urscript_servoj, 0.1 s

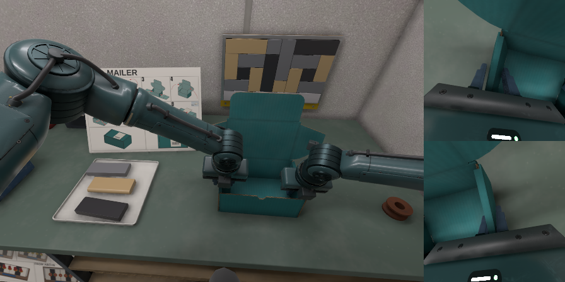R joints 82 49 -104 108 58 -64 71, 492 -212 895, 36 -1 -93, -4 -100 0, 9. L joints 102 2 -127 88 81 -54 89, 503 -9 913, 35 2 -94, -3 -100 -3, 34. Torso joints 444. Base. Camera 113 4 1383, 78 4 -63, 5 -100 0
servoj([1.4311, 0.8524, -1.8226, 1.8802, 1.0043, -1.1206, 1.2438]) # right
rq_move(234) # right
servoj([1.7870, 0.0424, -2.2142, 1.5414, 1.4205, -0.9409, 1.5601]) # left
rq_move(176) # left
set_torso([0.444])
set_base([0.000, 0.000, 0.0000])

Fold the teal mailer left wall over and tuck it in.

servoj([1.4176, 0.8473, -1.8289, 1.8702, 0.9910, -1.1059, 1.2502]) # right
rq_move(255) # right
servoj([1.7704, 0.1061, -2.1958, 1.5832, 1.3646, -0.9009, 1.5819]) # left
rq_move(255) # left
